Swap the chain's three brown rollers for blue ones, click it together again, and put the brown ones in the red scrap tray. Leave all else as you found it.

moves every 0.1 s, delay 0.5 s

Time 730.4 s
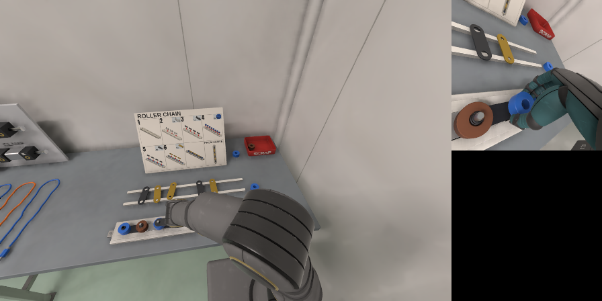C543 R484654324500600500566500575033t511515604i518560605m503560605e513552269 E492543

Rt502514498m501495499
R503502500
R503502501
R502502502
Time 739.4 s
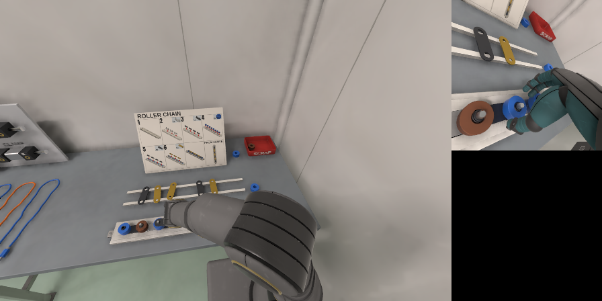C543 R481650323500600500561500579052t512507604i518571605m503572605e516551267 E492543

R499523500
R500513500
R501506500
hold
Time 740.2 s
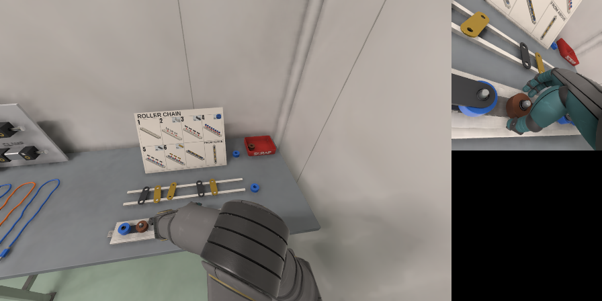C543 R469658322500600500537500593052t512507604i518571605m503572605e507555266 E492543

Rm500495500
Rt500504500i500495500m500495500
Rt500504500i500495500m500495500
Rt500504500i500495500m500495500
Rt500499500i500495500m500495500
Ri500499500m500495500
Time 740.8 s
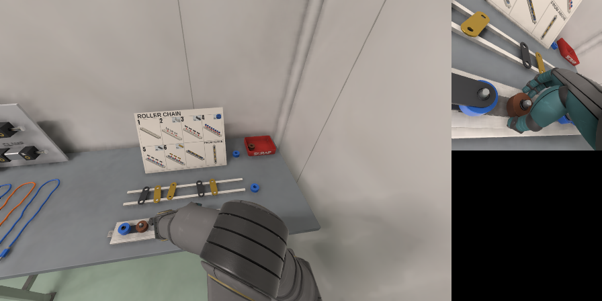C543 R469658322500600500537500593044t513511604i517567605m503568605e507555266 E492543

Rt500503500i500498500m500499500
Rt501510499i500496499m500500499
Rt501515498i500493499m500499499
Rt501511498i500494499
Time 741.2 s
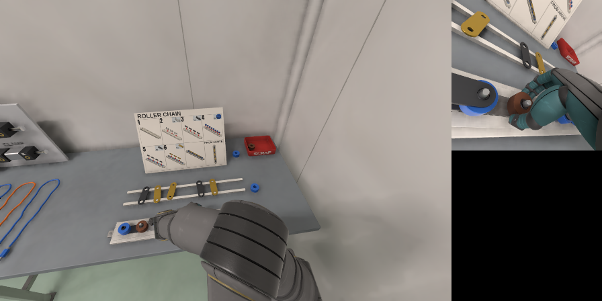C543 R469658322500600500537500593036t513514605i517562606m503562605e507555266 E492543

Rt500511498i500492498m500496499
Rm500495499
hold
Rt501511498
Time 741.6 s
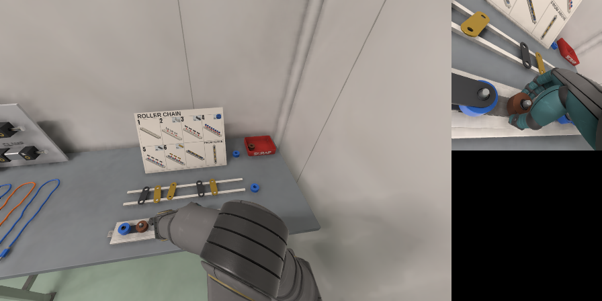C543 R469658322500600500537500593034t513515605i518561605m503562605e507555266 E492543

Rt501512498
hold
R501495501t501513498
R501487501i499492499
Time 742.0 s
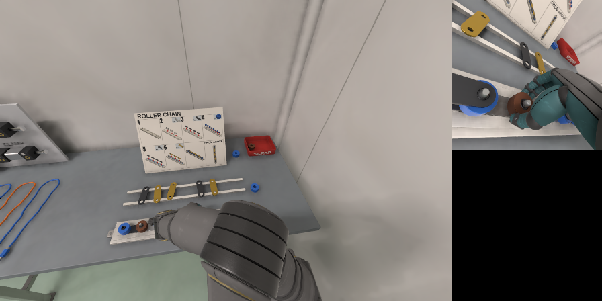C543 R469658322500600500537500593033t512515604i518561605m503561605e507555266 E492543

R502478502
R503472503
R509473512t501514498i500491498
R519479527501500499500
R530487542502500499500t501514497
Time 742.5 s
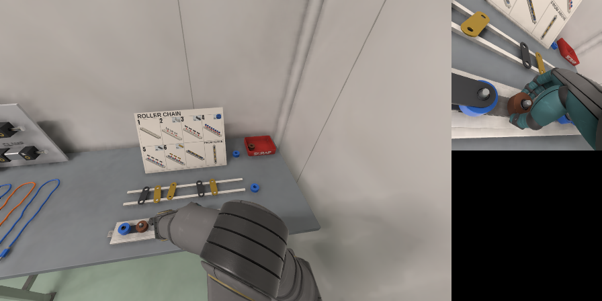C543 R469657322500600500537500593033t512515604i518561605m503561605e508554266 E492543

R537494551503500499500
R541498555503500499500
R542500557503500499500
R542500557503500499500
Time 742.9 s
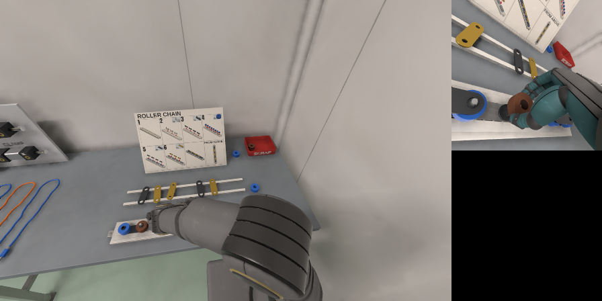C543 R470648324500600500537500593033t512515605i518561605m503561605e516551267 E492543

R542500558503500499500
R541500557503500499500
R542500558503500499500
R541500557504500499500
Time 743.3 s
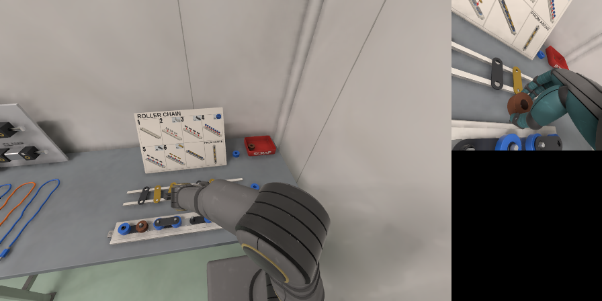C543 R483646342501600503537497593033t513515604i518561605m503561605e517551271 E492543

R542500558504500499500
R541500558504500499500
R541500558503500499500
R541500558503500499500
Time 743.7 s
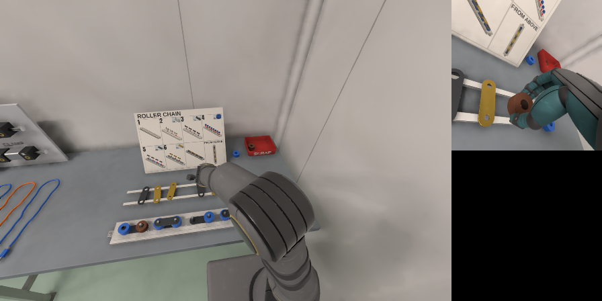C543 R498646363502600506537493593033t513516604i518561605m503561605e514554279 E492543

R542500558504499499500
R542500558504499499500
R541500557504500499500
R541500557504500500500
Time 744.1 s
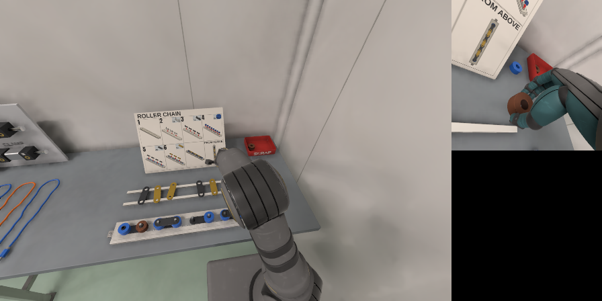C543 R511646381504599510537490592033t513516604i518561605m503561605e512558287 E492543

R541500557504500500500
R540501555
R537502551503500500500
R530504542503500500500
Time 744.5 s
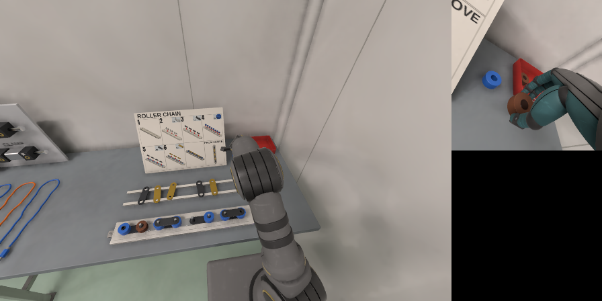C543 R527646404506599513536485592033t513516604i518561605m503561605e519567306 E492543

R521507530
R512508517502500500500
hold
hold
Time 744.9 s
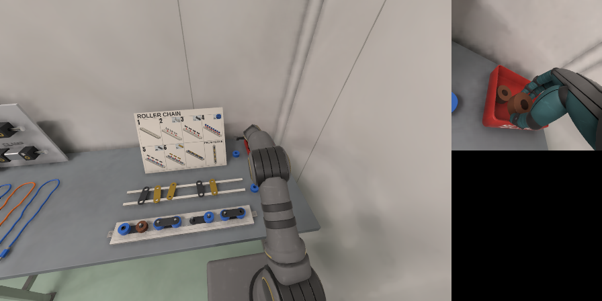C543 R542646424507598516536482591033t513516604i518561605m503561605e531580319 E492543

hold
hold
hold
hold
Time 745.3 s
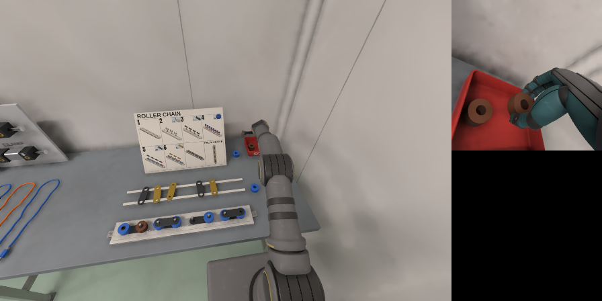C543 R549649434507598518536480591033t513516604i518561605m503561605e535589324 E492543

R499499500
hold
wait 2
R501507499t502514498m501495499
R501515498
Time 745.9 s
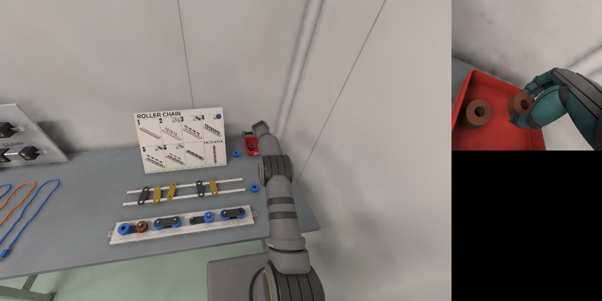C543 R549649434507598519536480591033t513516604i518561605m503561605e535589324 E492543

R501524498
R500528498
R500526499
R500519500
R501510500
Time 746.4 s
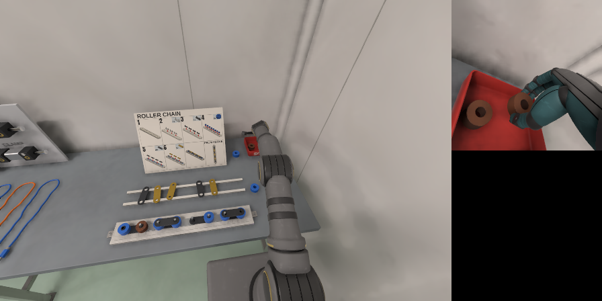C543 R549650434507598519536479591033t513515604i518560605m503561605e535590325 E492543

hold
hold
hold
Rt501511498i499493499m500496499
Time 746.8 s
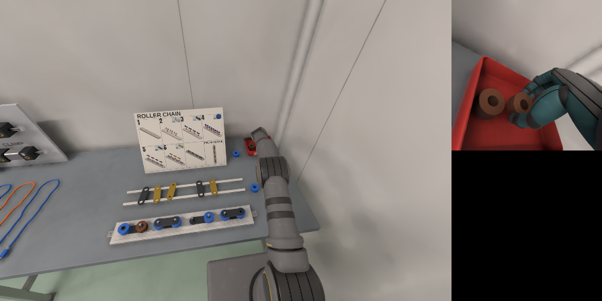C543 R549659434507598519536480591033t513515605i518560605m504561605e534593325 E492543

Rt500504500i500498500m500499500
Rt500499500i500501500m500501500
Rt500499500i500501500m500501500
Rt500498500i500502500m500502500
Rt500498500i500502500m500503500
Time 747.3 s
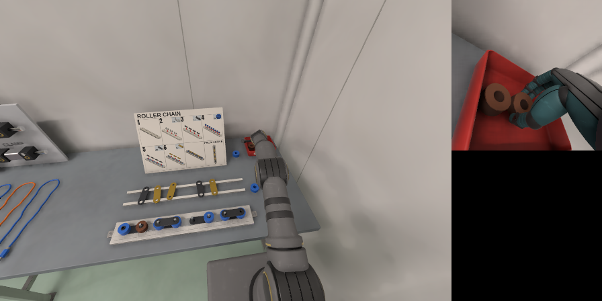C543 R549661434507598519536479591033t513515605i518560605m504561605e534594326 E492543

Rt500495500i500506500m500506500
Ri500506500m500506500
Rt500497500
Rt500499500
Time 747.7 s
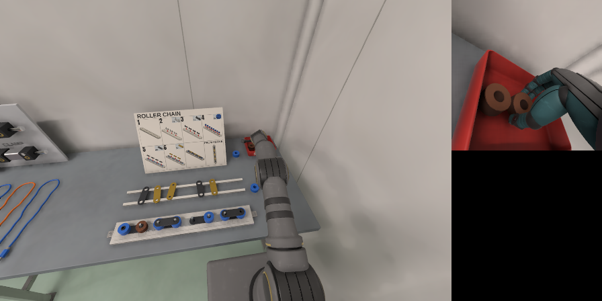C543 R549661434507598519536480591036t513513605i518562606m504562606e534594326 E492543

hold
hold
R500490500t500498500i500503500m500503500
R500480500
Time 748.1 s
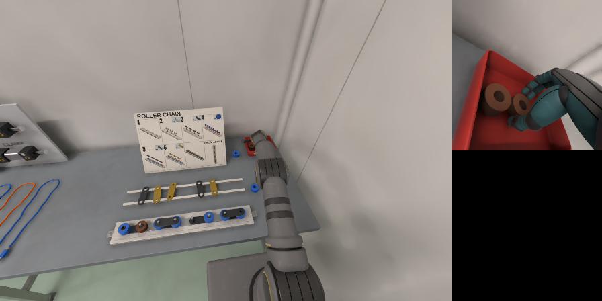C543 R549661434507598519536480591044t513510605i518567606m504567606e534594326 E492543

R500471499
R500468494
R496469478499503501500
R493475459497505502500
R490484442496508502500
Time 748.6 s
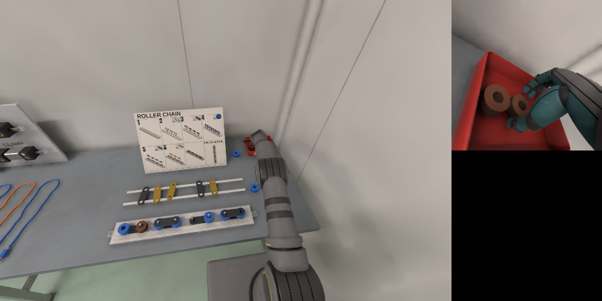C543 R549660434507598519536479591049t513508605i518570606m504570606e534594326 E492543

R489493433495509502500
R488498428494510503500
R488500427494510503500
R488500427493511503500
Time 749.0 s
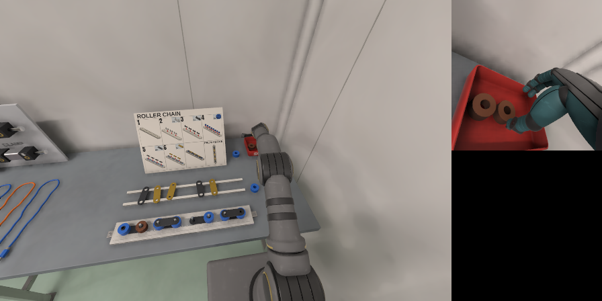C543 R548649429507598519538480590052t513507605i518572606m504572606e533586323 E492543

R488500427493511503500e493471453
R489500427493510503500
R489501428494510503500
R489506433494509503500
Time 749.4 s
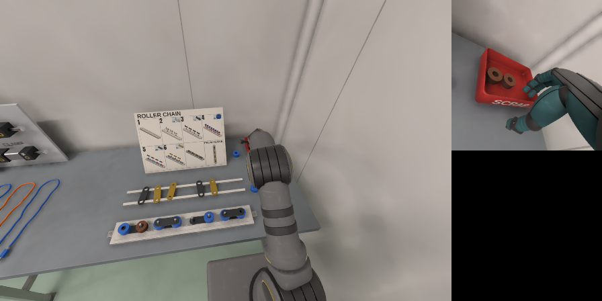C543 R544646402505599512549487586052t513507605i518572606m504572606e522565305 E492543

R490512442495509503500
R494518460496506502500
R497520478
R499515492
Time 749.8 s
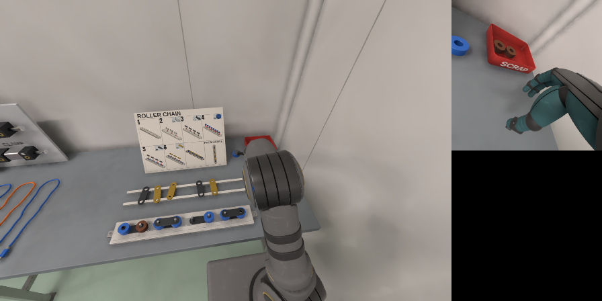C543 R539646376502600505560495580052t513507605i518572606m504572606e521555288 E492543

hold
hold
hold
hold
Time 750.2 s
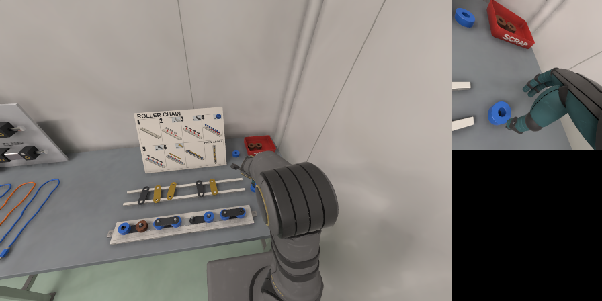C543 R536650361499600501566500575052t513507605i518572606m504572606e524551280 E492543

hold
R501500501
R502500501
hold
hold
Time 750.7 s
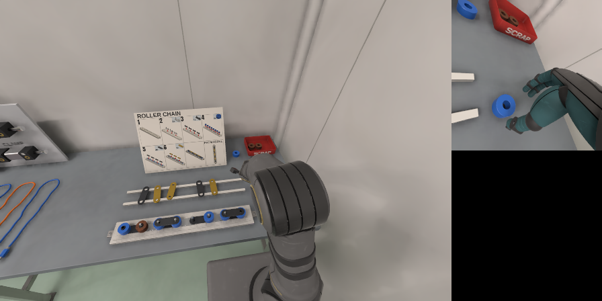C543 R536653359500600500566500575052t513507605i518572606m504572606e522552281 E492543

hold
R498506504
R495512507
R495519508
R497521505
R499520503
R500516501
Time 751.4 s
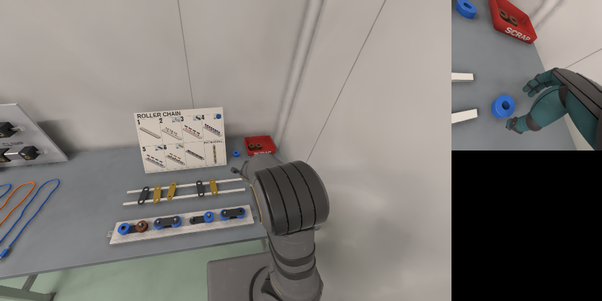C543 R536653359500600500566500575052t513507605i518572606m504572606e522552281 E492543

R500510500
hold
hold
hold
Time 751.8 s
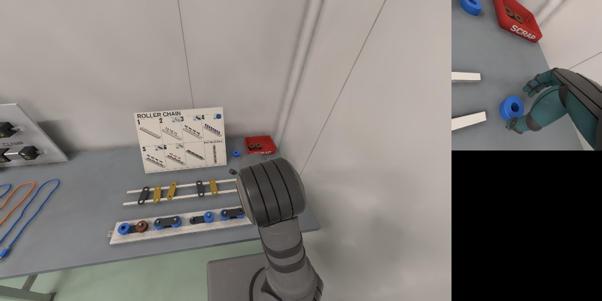C543 R535660361500600500566500575052t513507605i518572606m504572606e515556287 E492543

Rt500502500i500498500m500497500
Rt500504500i500496500m500495500
Rm500495500
Rt500503500i500496500m500494500
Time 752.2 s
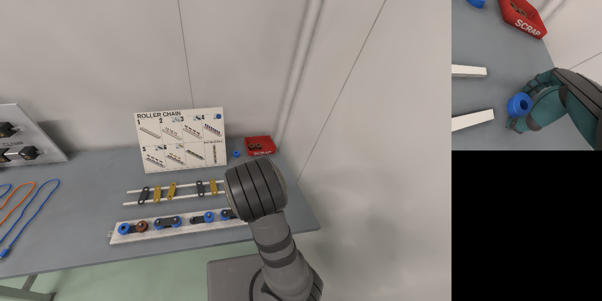C543 R535663362500600500566500575052t513507605i518572606m504572606e513558288 E492543

Rt500504500i500495500m500494500
Rt500504500i500495500m500494500
Ri500495500m500494500
Rt500504500i500494500m500494500
Rt499500500i500494500m500499500
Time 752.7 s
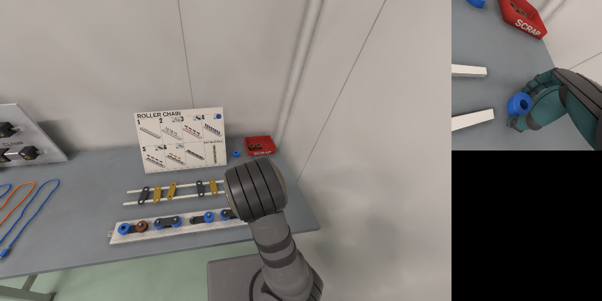C543 R535663362500600500566500575044t513510605i518568606m504567606e513558288 E492543

Ri500493499m500500499
Rt500504499i500497499m500497499
Rt501511498i500495498m500495498
Rt501514498m500495499
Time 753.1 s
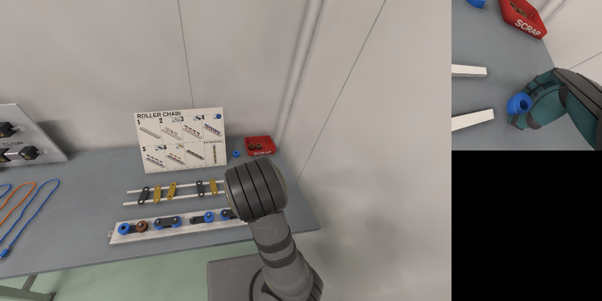C543 R535663362500600500566500575036t513513605i518562606m504561606e513558288 E492543

Rt501511498m500496499
Rt501511498i499494499
hold
Rm500495499
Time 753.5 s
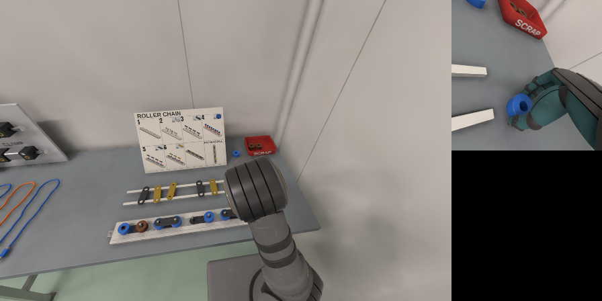C543 R535663362500600500566500575034t513513605i518559605m504559605e513558288 E492543

hold
hold
R501492501
R500482501
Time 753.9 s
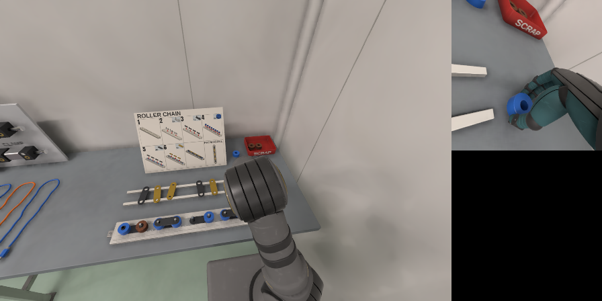C543 R535663362500600500566500575033t513514604i518559605m504560605e513558288 E492543

R499469499
R494461496
R480462487500496500500
R465470477500491500500t500512498i500493498m500494498
R452483469500487500500t500514498i500492498
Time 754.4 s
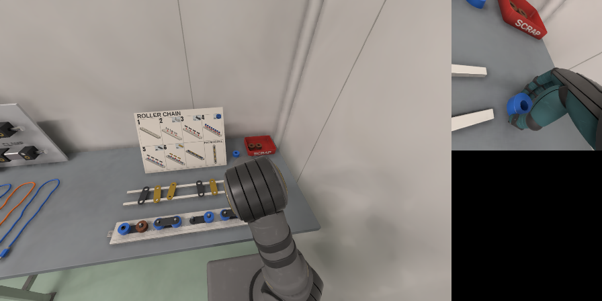C543 R535663362500600500566500575033t513514604i518559605m503559606e513557288 E492543

R446493467499486500500t500515498i500491498
R441498469499486499500
R439500470499486500500
R439500468500486500500
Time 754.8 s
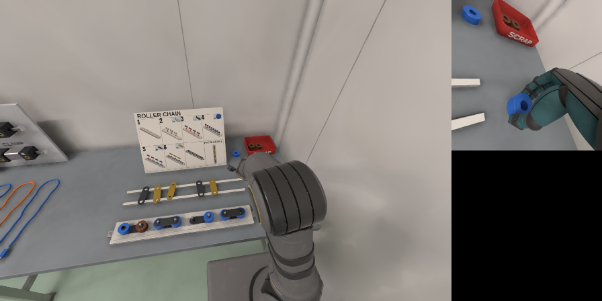C543 R530649359499600501564500577033t514514604i518559605m503559606e526550277 E492543

R441501465500486500500
R444501461499486500500
R448501459499486501500
R454500461499488501500
